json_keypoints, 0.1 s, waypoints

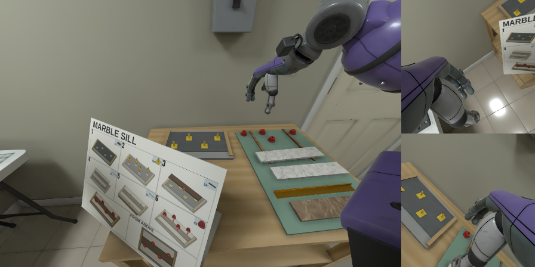R 401 -412 296, 3 -4 -100, 96 -29 4, 70, tips 15 4 124, 24 89 125, 6 89 125, -10 40 66. L 558 292 424, -37 21 -91, -79 44 42, 30, tips 15 -24 125, 23 -69 125, 6 -69 125, -10 -40 66. Base. Head -33 36. Camera 171 -48 467, 67 -44 -59, -55 -83 0
{"right": {"points": [397.4, -407.8, 415.9, 357.7, -399.2, 294.4, 443.4, -425.3, 297.6], "thumb": [14.8, 4.4, 124.4], "index": [23.8, 89.0, 125.4], "middle": [6.3, 89.2, 125.3], "ring": [-9.9, 40.3, 66.1]}, "left": {"points": [602.6, 267.4, 532.3, 538.5, 303.1, 434.2, 577.8, 281.1, 413.1], "thumb": [15.2, -24.4, 124.6], "index": [23.4, -69.1, 124.9], "middle": [5.9, -69.2, 125.2], "ring": [-10.1, -40.2, 65.8]}, "base": [0.0, 0.0, 0.000], "head": [-0.584, 0.633]}

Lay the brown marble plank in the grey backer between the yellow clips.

{"right": {"points": [306.8, -442.0, 366.2, 265.7, -433.6, 245.2, 353.4, -453.0, 247.4], "thumb": [14.8, 4.2, 124.4], "index": [23.8, 88.3, 125.4], "middle": [6.4, 88.2, 125.3], "ring": [-9.9, 39.6, 66.2]}, "left": {"points": [603.0, 267.5, 532.6, 538.7, 303.4, 434.6, 578.5, 281.1, 413.2], "thumb": [15.4, -24.1, 124.7], "middle": [5.9, -69.4, 125.8], "ring": [-10.1, -40.2, 65.9]}, "base": [0.2, 0.6, 0.000], "head": [-0.582, 0.633]}
